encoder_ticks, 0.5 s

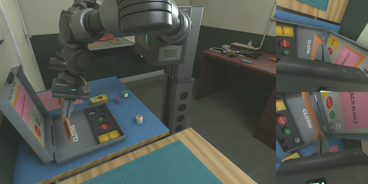R joints 105 -15 -110 73 -53 3 -97, 566 170 992, 30 30 -91, 93 12 35, 2. L joints 117 54 -123 119 -67 -12 74, 520 389 987, 35 7 -93, 91 20 36, 3. Torso joints 741. Base. Camera 399 891 1329, -23 -84 -49, -96 26 0
3244,1881,796,2884,1443,2079,943,2,3374,2665,653,3407,1281,1909,2887,3,741,0,0,2048

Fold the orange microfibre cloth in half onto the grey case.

3151,1851,723,2801,1517,2004,895,0,3240,2650,647,3334,1385,1782,2819,4,741,0,0,2048
